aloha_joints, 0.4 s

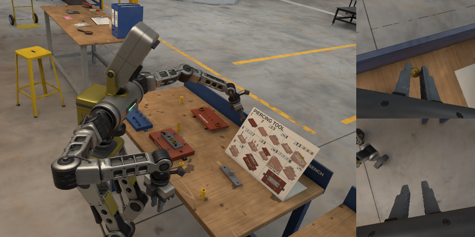R joints 117 77 -111 113 -82 93 -25, 374 -360 191, 0 0 -100, 87 -50 0, 22. L joints 98 57 -125 48 -72 41 8, 594 587 113, 51 18 -84, 34 -94 0, 17. Torso joints 417. Base. Camera 587 -1111 1032, -19 84 -51, 95 29 10
[1.717, 1.000, -2.176, 0.835, -1.249, 0.715, 0.139, 0.15, 2.041, 1.350, -1.934, 1.973, -1.438, 1.621, -0.444, 0.20, 0.417, 0.000, 0.000, 0.000]

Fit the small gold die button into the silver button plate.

[1.786, 1.012, -2.186, 0.859, -1.272, 0.769, 0.151, 0.00, 2.043, 1.349, -1.933, 1.973, -1.437, 1.623, -0.445, 0.20, 0.416, 0.000, 0.000, 0.000]
